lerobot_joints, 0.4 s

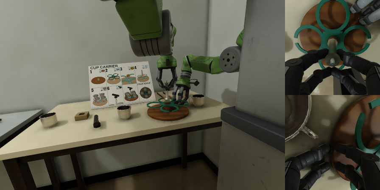R joints -3 10 17 68 154 136 16, 468 -72 822, -23 39 -89, -47 76 46, 8, tips 18 -12 146, 18 12 147, -18 11 146, -18 -11 147. L joints -28 -37 87 58 128 137 -129, 391 30 940, 0 0 -100, -27 -96 0, 9, tips 19 12 145, 18 -13 146, -18 -6 145, -18 3 146. Torso joints 765. Base. Camera -211 277 1080, 95 -19 -26, -22 -97 -8
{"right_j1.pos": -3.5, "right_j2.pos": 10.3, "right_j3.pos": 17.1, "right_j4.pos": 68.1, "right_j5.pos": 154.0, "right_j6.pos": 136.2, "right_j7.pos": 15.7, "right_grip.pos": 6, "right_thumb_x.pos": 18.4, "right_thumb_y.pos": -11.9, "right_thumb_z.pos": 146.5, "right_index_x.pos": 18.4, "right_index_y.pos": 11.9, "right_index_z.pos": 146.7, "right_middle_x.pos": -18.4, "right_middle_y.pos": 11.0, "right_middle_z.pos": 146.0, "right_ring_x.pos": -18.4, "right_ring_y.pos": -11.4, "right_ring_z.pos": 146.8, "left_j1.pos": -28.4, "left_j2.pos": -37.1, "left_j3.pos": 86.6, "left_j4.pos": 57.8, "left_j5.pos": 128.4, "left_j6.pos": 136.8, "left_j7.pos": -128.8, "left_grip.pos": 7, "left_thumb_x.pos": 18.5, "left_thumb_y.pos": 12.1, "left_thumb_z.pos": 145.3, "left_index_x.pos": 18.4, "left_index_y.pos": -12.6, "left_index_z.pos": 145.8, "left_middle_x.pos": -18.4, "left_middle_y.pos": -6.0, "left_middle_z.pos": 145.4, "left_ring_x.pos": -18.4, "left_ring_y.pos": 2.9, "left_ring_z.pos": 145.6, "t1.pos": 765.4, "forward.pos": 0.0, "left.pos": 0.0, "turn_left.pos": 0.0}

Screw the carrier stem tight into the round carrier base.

{"right_j1.pos": -3.6, "right_j2.pos": 10.0, "right_j3.pos": 16.8, "right_j4.pos": 68.3, "right_j5.pos": 154.2, "right_j6.pos": 135.5, "right_j7.pos": 16.1, "right_grip.pos": 3, "right_thumb_x.pos": 18.4, "right_thumb_y.pos": -12.0, "right_thumb_z.pos": 146.3, "right_index_x.pos": 18.4, "right_index_y.pos": 8.7, "right_index_z.pos": 146.3, "right_middle_x.pos": -18.4, "right_middle_y.pos": 11.6, "right_middle_z.pos": 146.3, "right_ring_x.pos": -18.4, "right_ring_y.pos": -11.0, "right_ring_z.pos": 146.0, "left_j1.pos": -28.1, "left_j2.pos": -37.1, "left_j3.pos": 86.6, "left_j4.pos": 58.1, "left_j5.pos": 128.1, "left_j6.pos": 137.3, "left_j7.pos": -134.2, "left_grip.pos": 0, "left_thumb_x.pos": 18.7, "left_thumb_y.pos": 8.0, "left_thumb_z.pos": 144.3, "left_index_x.pos": 18.4, "left_index_y.pos": -6.7, "left_index_z.pos": 143.8, "left_middle_x.pos": -18.4, "left_middle_y.pos": 0.0, "left_middle_z.pos": 143.4, "left_ring_x.pos": -18.4, "left_ring_y.pos": -3.1, "left_ring_z.pos": 143.6, "t1.pos": 764.5, "forward.pos": 0.0, "left.pos": 0.2, "turn_left.pos": 0.0}
